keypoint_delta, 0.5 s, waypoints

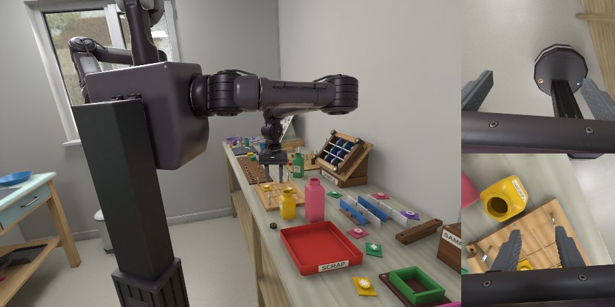R 141 403 882, 0 100 0, -96 0 30, 42. L -317 146 1151, 0 100 0, 92 0 -38, 110. Base. Camera 552, -3 30 95, 99 10 0

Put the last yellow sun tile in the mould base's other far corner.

R551500306500500529497500469 L500500499500499501500499501 B500500500
